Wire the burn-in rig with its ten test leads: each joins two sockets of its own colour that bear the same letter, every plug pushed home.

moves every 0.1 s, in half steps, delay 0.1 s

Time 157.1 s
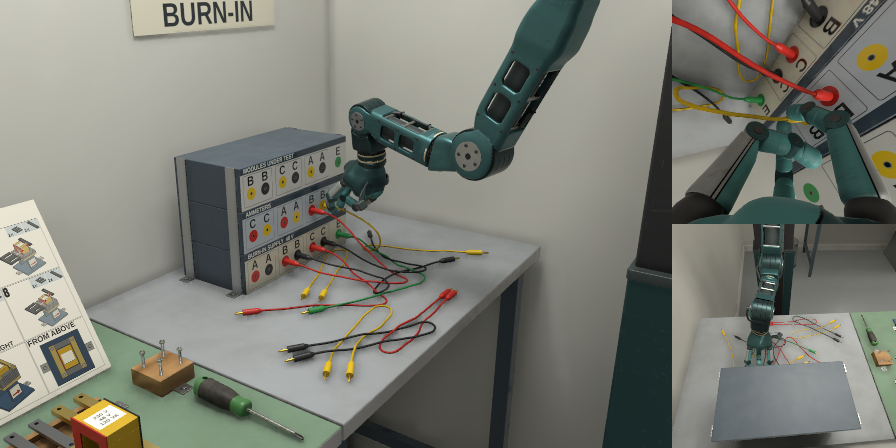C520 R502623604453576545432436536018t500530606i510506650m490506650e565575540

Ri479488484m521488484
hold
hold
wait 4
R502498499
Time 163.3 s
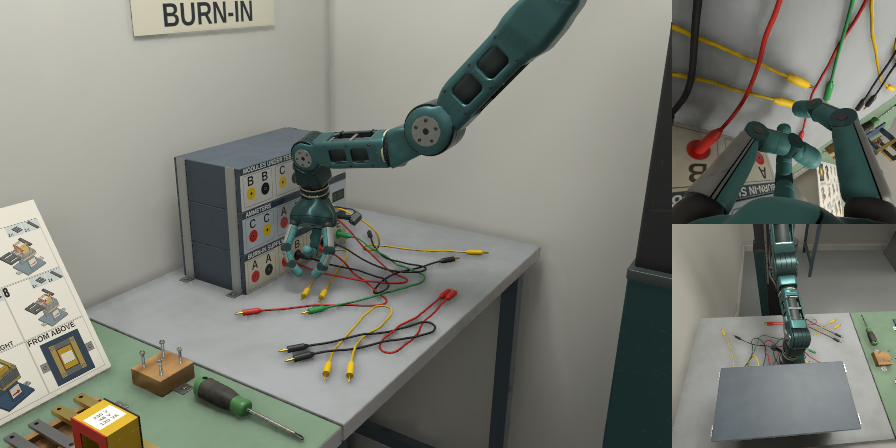C520 R486643561491589455481454413030t500529606i517510652m483510652e544564541

R500500500502500499500
R500500500
R500500500
R500504500
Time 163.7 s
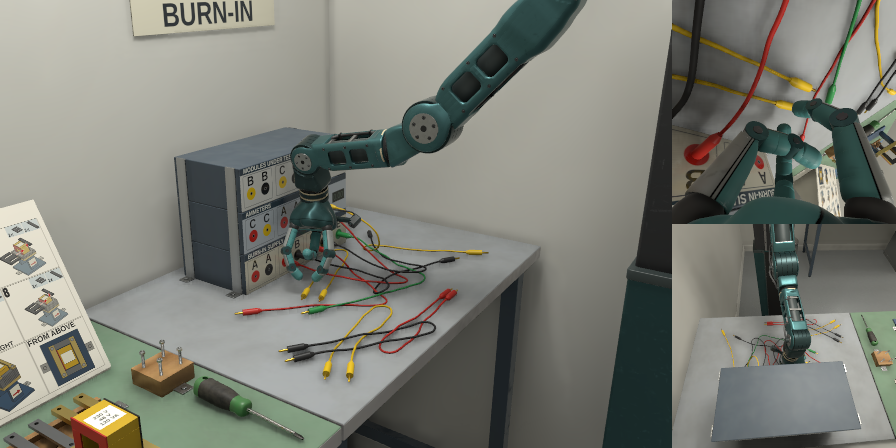C520 R486643561491589456482455413030t500530606i517510652m483510652e543563542

R499516498500502500500
R497528495500504500500
R497528495500504500500
R499518498
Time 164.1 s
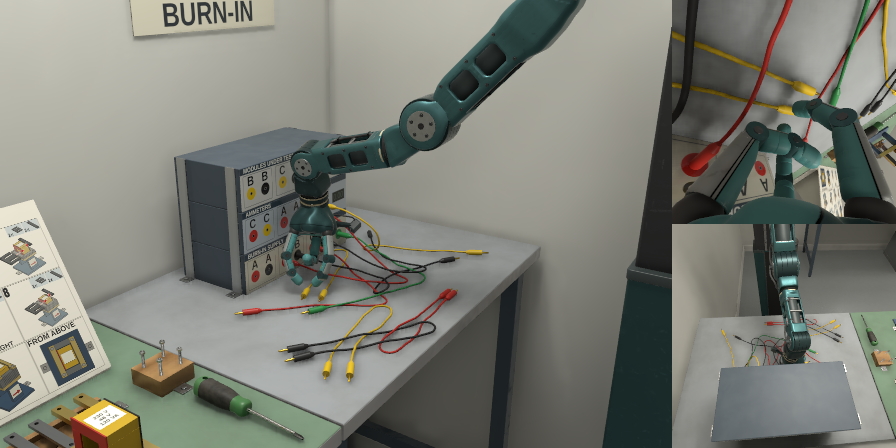C520 R486647561491589456481455413030t500529606i517510652m483510652e542562542

R500510500
R499506503
hold
R500500500
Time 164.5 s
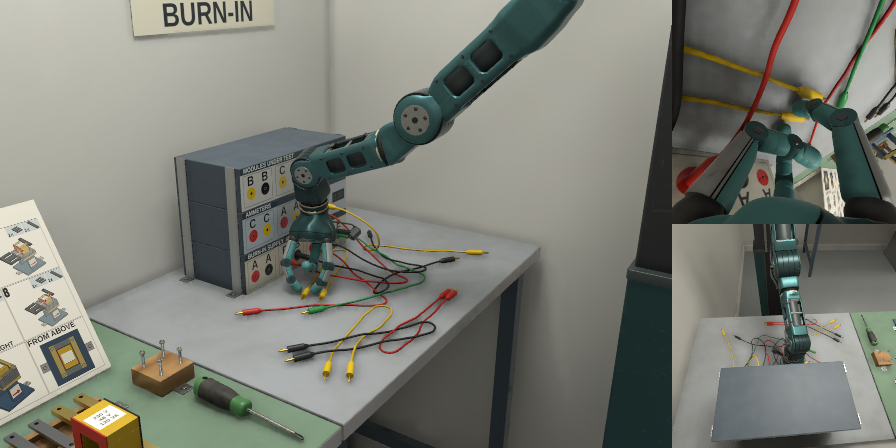C520 R486650561490589456480455413030t500530606i517510652m483510652e539560543

hold
hold
hold
Ri482489492m518490493
Ri478487486m522487486
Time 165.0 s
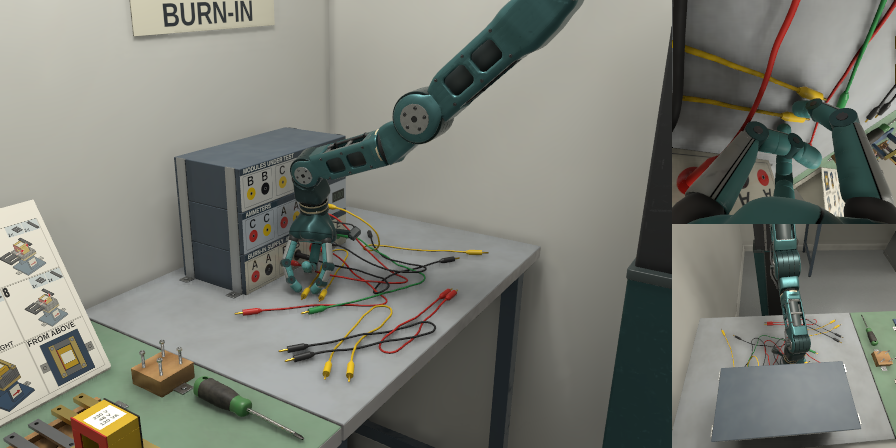C520 R486650561490589456480455413030t500530606i517510652m483510652e539559543

Ri479488485m521488485
Ri479488484m521488484
hold
hold
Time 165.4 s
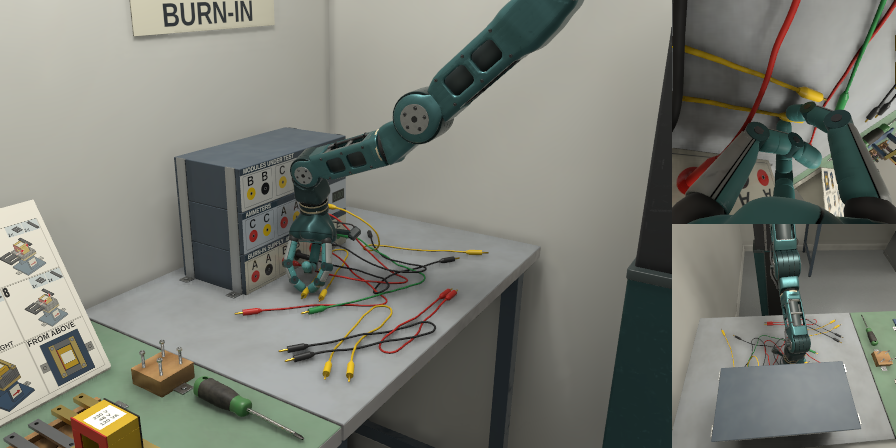C520 R486650561490589456480455413019t500529606i510506650m489506650e539559543

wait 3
R504482498500506504500
R508466494500512509500
R513460491499516512500
R517456494494526519500
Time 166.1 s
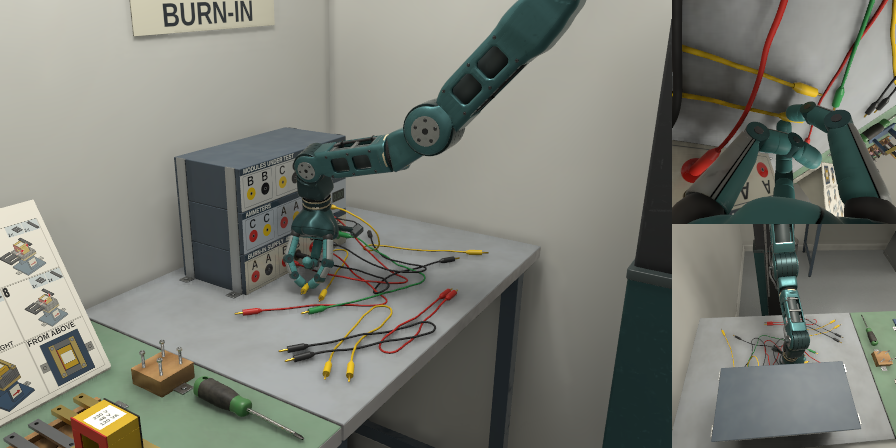C520 R486646560486589457478454414019t500529606i510506650m489506650e546566540

R521456494488538526500
R523460493490544530500
R521462494493546530500
R518466496497546530500
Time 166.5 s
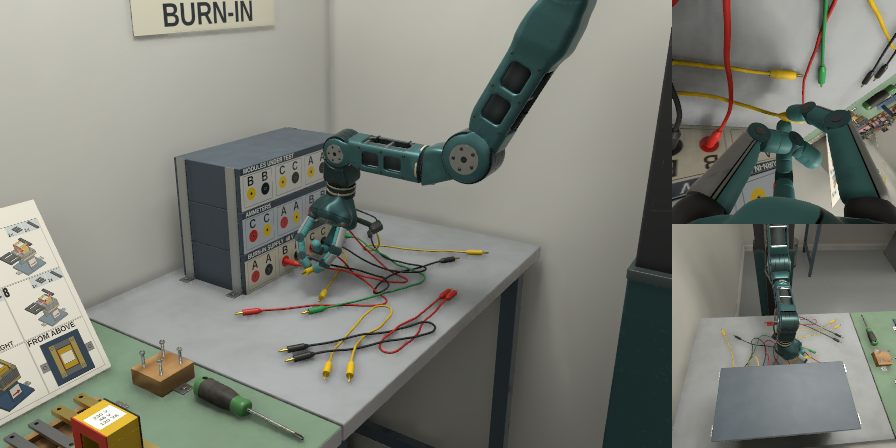C520 R490637559459582460466445424019t500530606i510506650m489506650e563576533

R515470499501546529500
R512474505506548526500
R511478513511550521500
R508482516513550516500
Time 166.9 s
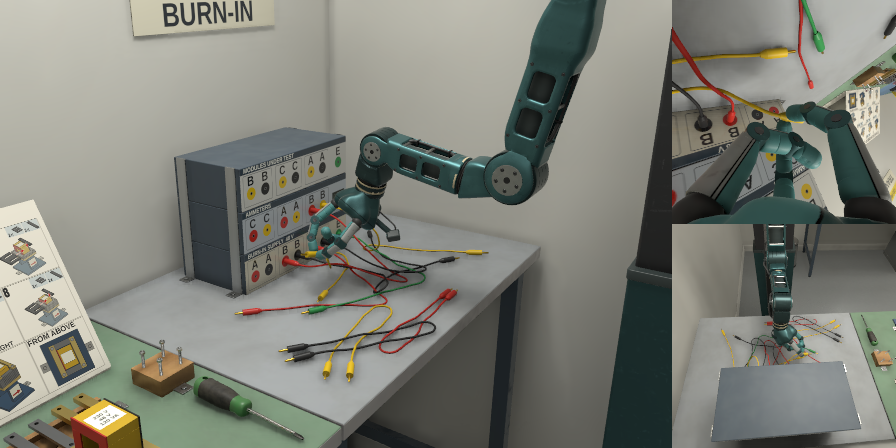C520 R492630559432570480453437438019t500530606i510506650m489506650e579582524

R505484515514550515500
R504484516515550513500
R504484516516550510500
R502482517518552509500
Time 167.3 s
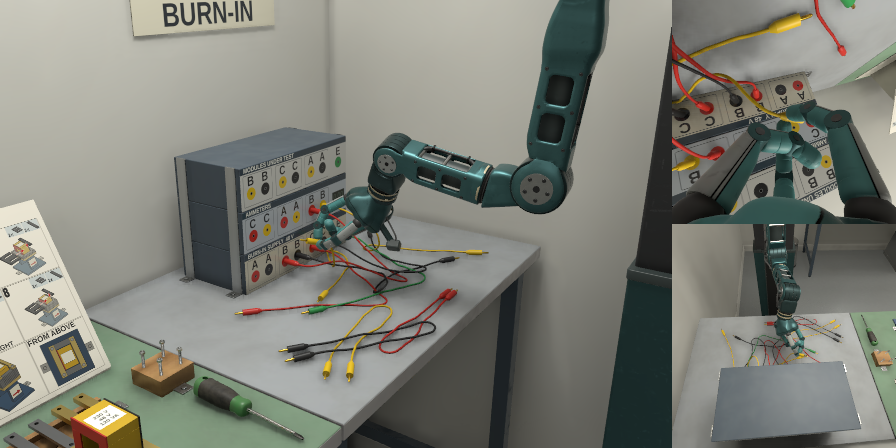C520 R493625564423562516439437451019t500529606i510506650m489506650e586583518

R500482518517552507500
R498482519516552505500
R497482521517554503500
R495482525518554500500
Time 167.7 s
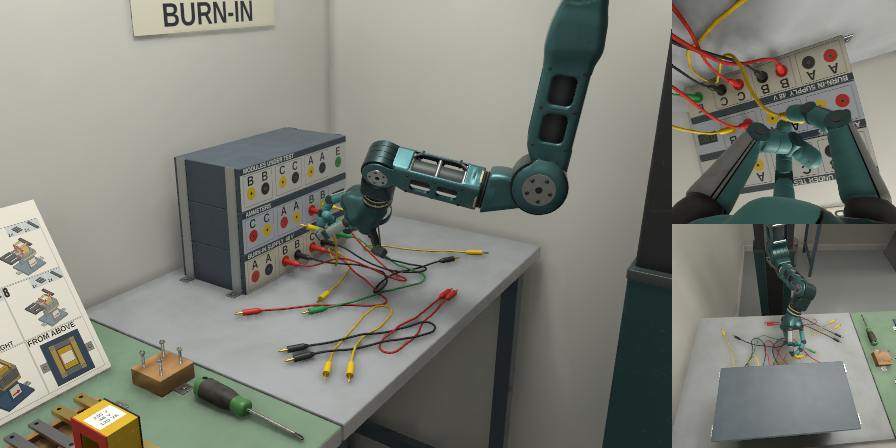C520 R494621569433554552427439469019t500530606i510506650m489506650e583583517

R492482529514552497500
R492492524508552489500
R490502521501550484500
R483512520492546479500
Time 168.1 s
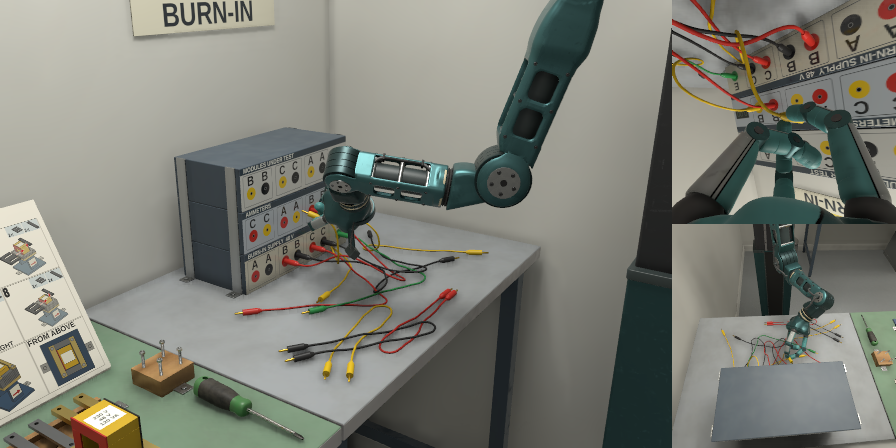C520 R494618575462548579418444495019t500529606i510506650m489506650e566580519

R480518523486540476500
R483514524482524473500
R490510525482510473500
R495504516487502484500
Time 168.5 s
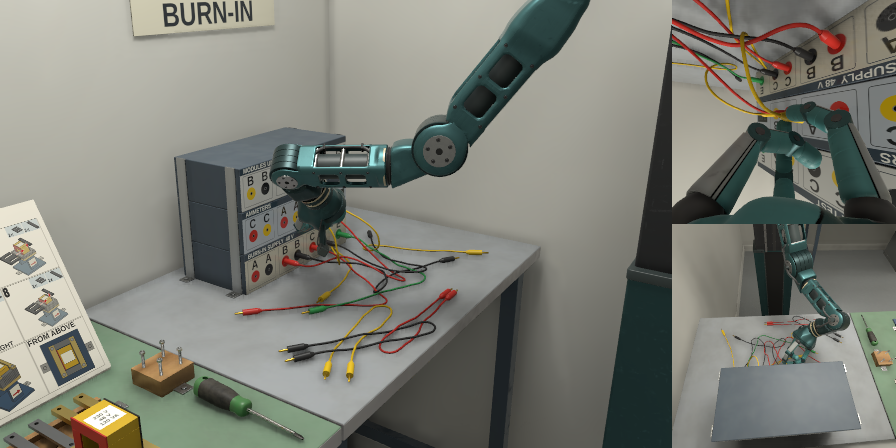C520 R491621580494558581411460523019t500530606i510506650m489506650e542567525

R500500504495500494500
hold
hold
R500502500
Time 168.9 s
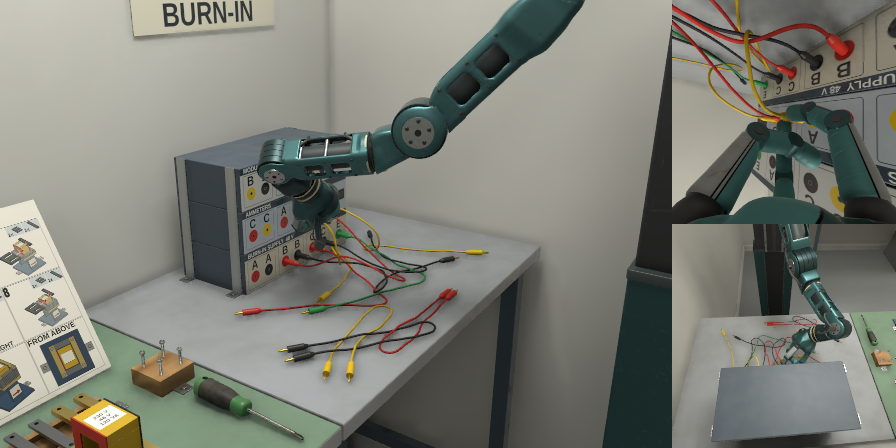C520 R490622582500563578409468526019t500530606i510506650m489506650e536562528

hold
R496500502
R495500503
R493500504500502500500
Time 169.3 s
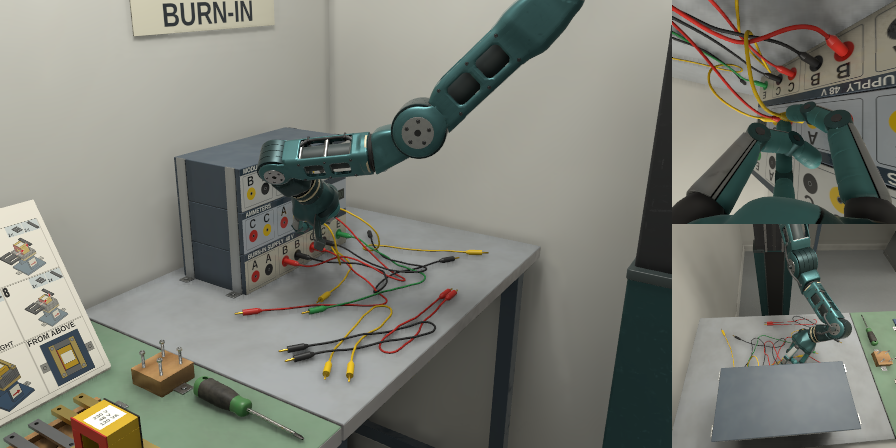C520 R490622582500563578409468526019t500529606i510506650m489506650e536562528

R493500504
R495500503
R497500504
R497498504
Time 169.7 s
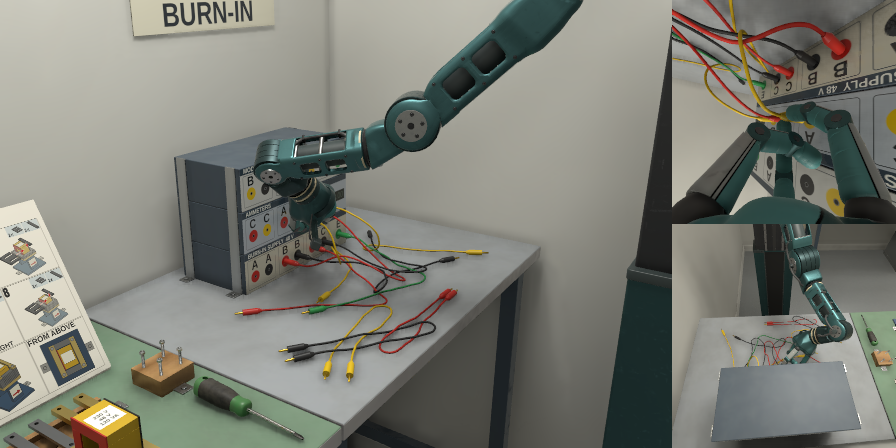C520 R489622582501563578409468527019t500530606i510506650m489506650e533559529

R497498504
hold
R498500501
hold
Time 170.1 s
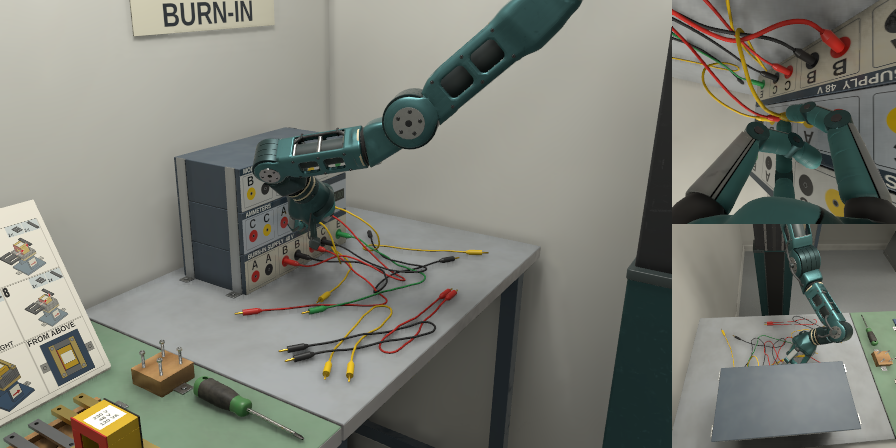C520 R488622583500563578409468527019t500529606i510506650m489506650e533558529

R498500501
R498500501
hold
hold
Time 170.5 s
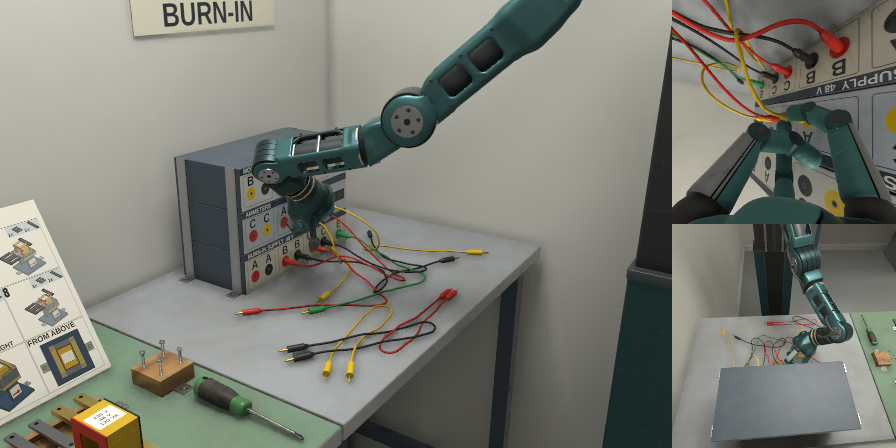C520 R488622583501563578409468527019t500530606i510506650m489506650e532558529

R495500503
R492500506
R490498507
R488498508
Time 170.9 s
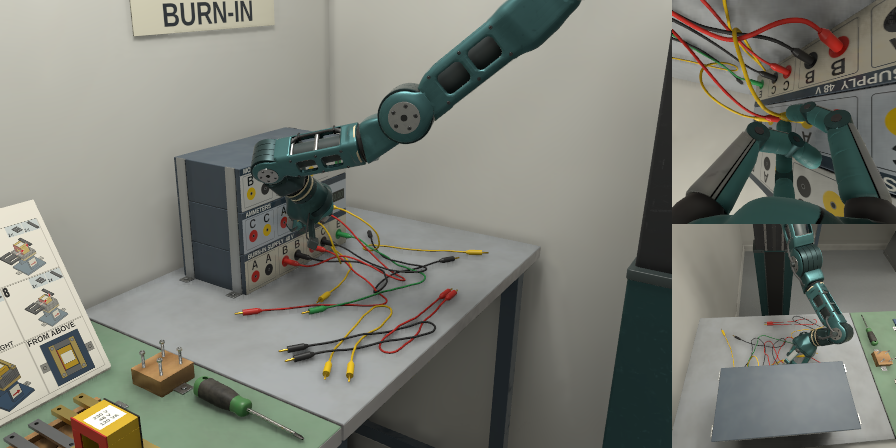C520 R487622584501563578409468527019t500530606i510506650m489506650e530556530

hold
hold
hold
hold
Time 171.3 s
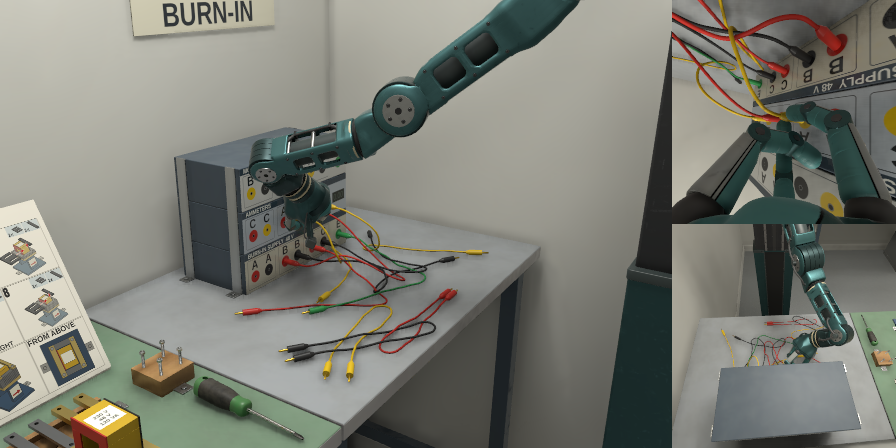C520 R486622584501563578409468527019t500529606i510506650m489506650e528554530

Ri511506499m489506499
Ri511506498m489506498
Ri511506498m489506498
Ri506504502m494504502
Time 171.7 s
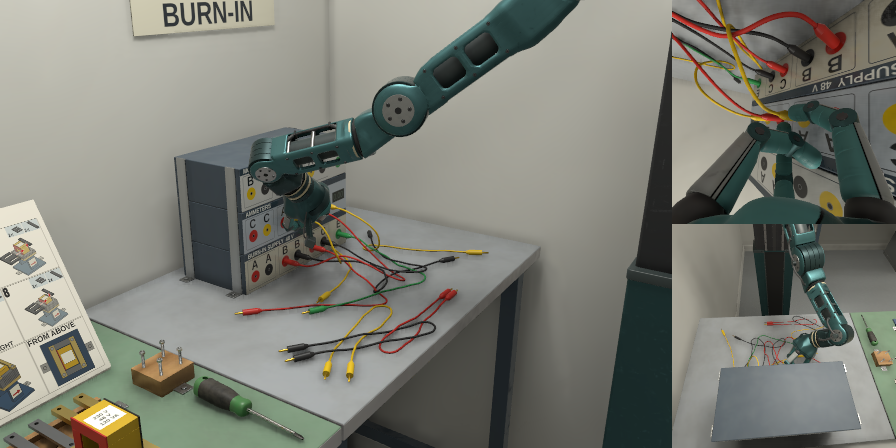C520 R486622585500563578409468526027t500530606i515509648m484509648e528553530

R500500500i500500504m500500504
Ri497498504m503498504
Rm504498503
Ri497498501
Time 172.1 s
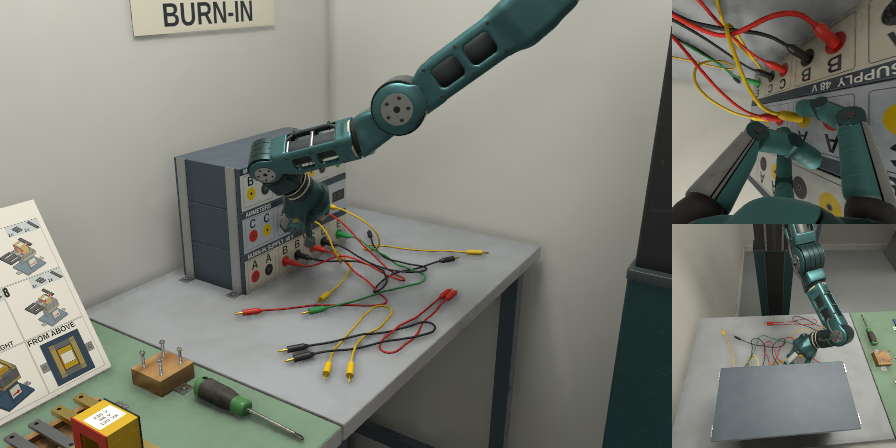C520 R486622585501563578409468527034t500530606i520512651m480512651e528553531

hold
Rm501499500
hold
hold
R504504500503492505500
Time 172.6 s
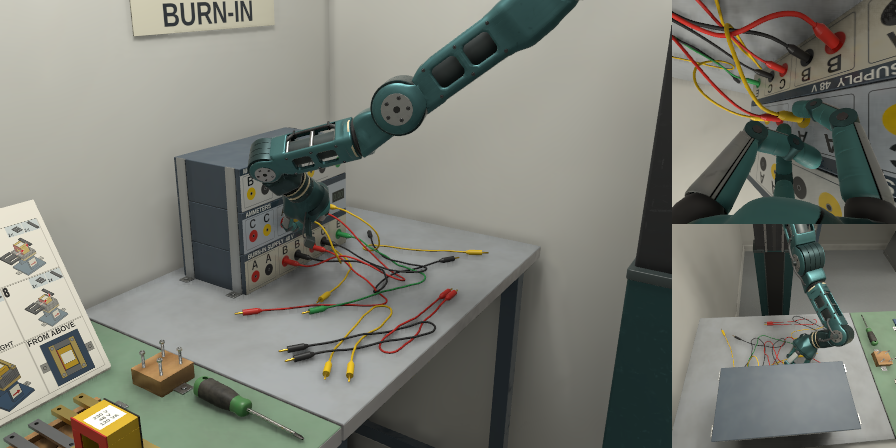C520 R486622585501563578409468526030t500530606i517510652m482510652e528553531

R511506499508484512500
R520506495512480514500
R521504496513478516500
R517504498509482513500
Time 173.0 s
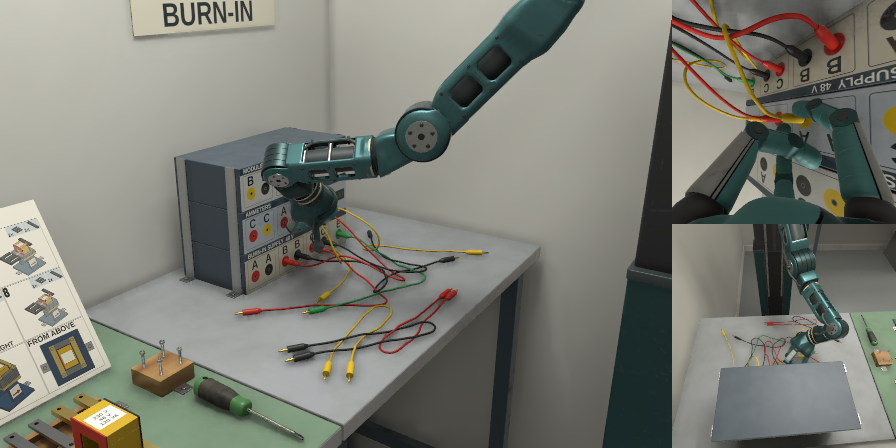C520 R487623584489559580409461516030t500530606i517510652m483510652e540565527

R506500499505490506500
hold
R498502501
hold
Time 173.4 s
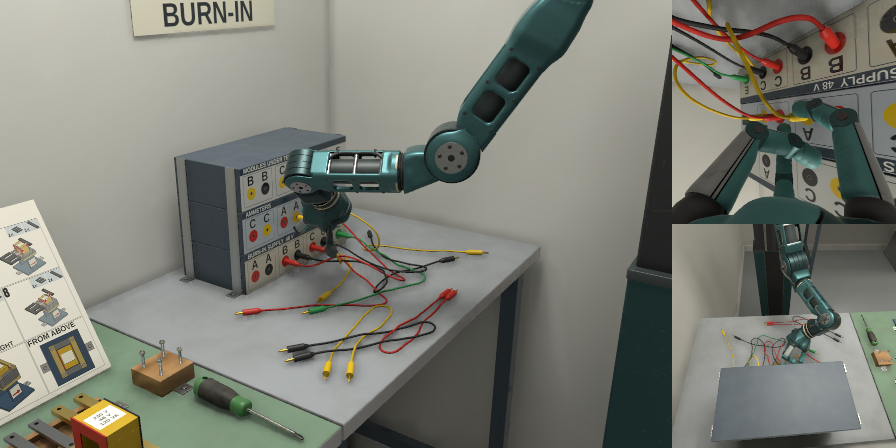C520 R489623584478554581411455506030t500529606i517510652m483510652e549572525

hold
Ri491495500m508495500
Ri479488487m522487487
Ri478487486m522487486
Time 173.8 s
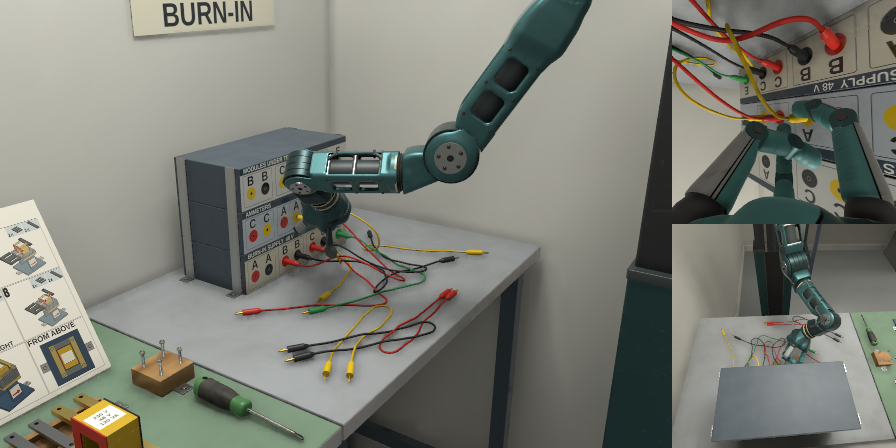C520 R489623584478554581411455506027t500530606i515509652m484509653e549572525

Ri479488484m521488484
Ri479488484m521488484
hold
hold
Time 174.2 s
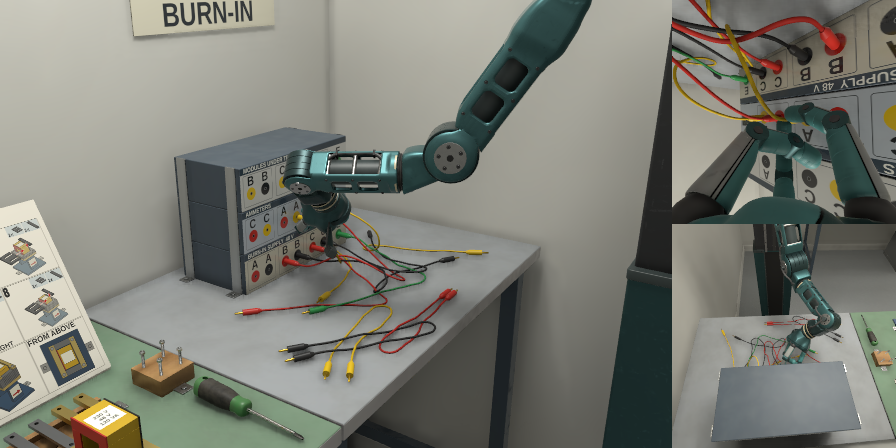C520 R489623584478554581411455506016t500529606i509505649m492505649e549572525

hold
hold
hold
R490498507
R480496514
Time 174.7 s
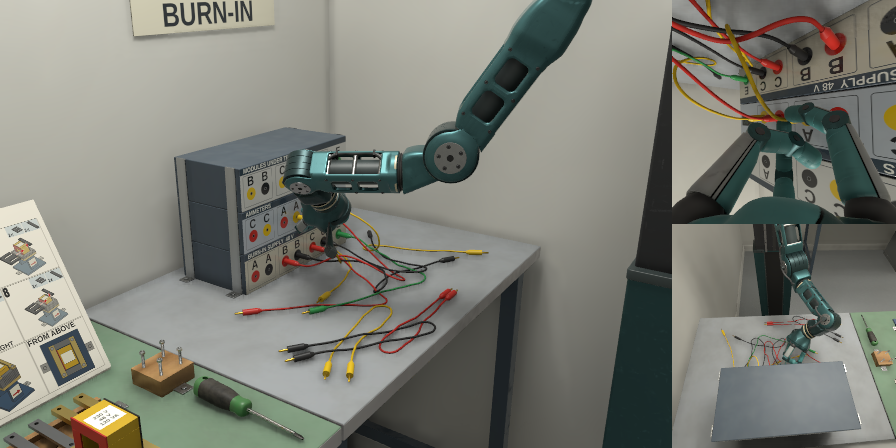C520 R489623584478554581411455506016t500530606i509505649m492505649e549572525

R475494517
R471494519
R472494521
R476496519
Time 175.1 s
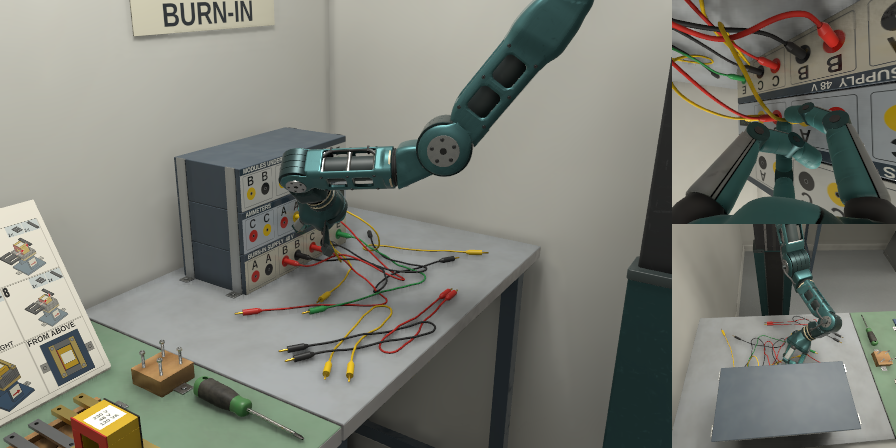C520 R487623585479555581410456507016t500530606i508505648m492505649e546569526

hold
hold
hold
R483496511
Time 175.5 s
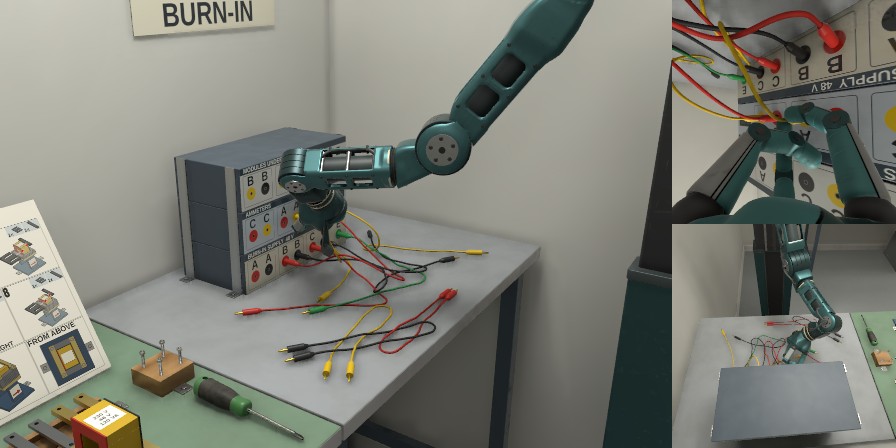C520 R487623586479555581410456507016t500529606i508505648m492505648e545569526

R490498507
R495500503
R498500501
R498500501
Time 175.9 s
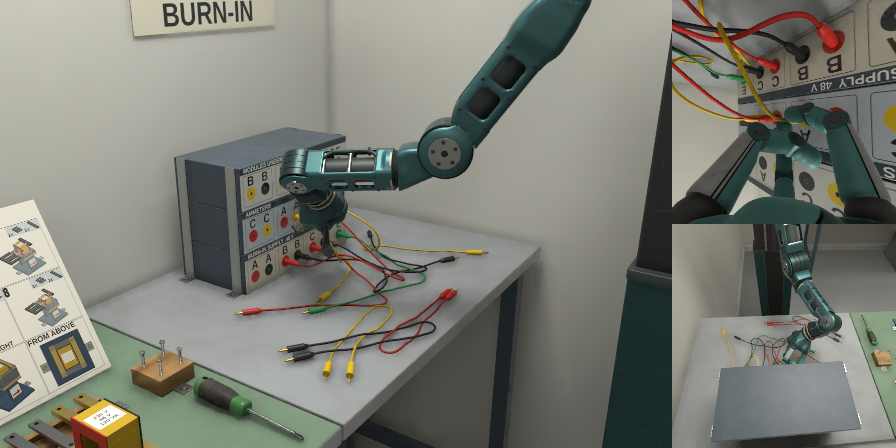C520 R487623585479554581411455507016t500530606i508505648m492505649e547570525

hold
hold
Ri510506499m490506499
hold
Ri511506498m489506498
